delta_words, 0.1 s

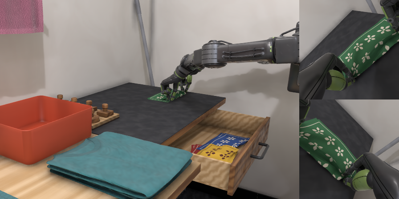R 201 425 1709, -2 100 0, -94 -2 34, 0, tips 15 39 125, 22 53 126, 6 43 69, -10 40 61, -21 40 55. L 113 425 1533, 0 100 1, 78 1 -63, 0, tips 16 -41 125, 16 -55 126, 7 -43 70, -10 -40 62, -21 -39 56. Base. Camera 1201, 1 27 96, 100 -2 0

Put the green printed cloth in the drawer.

R right 1 down 2 away 1 tipaway 0 open 1t502521492i497482492m500500497r500500497l500500498 L down 1 near 1 tipaway 0 open 1t501480492i504519492m500500497r500500497l500500498 B500500500
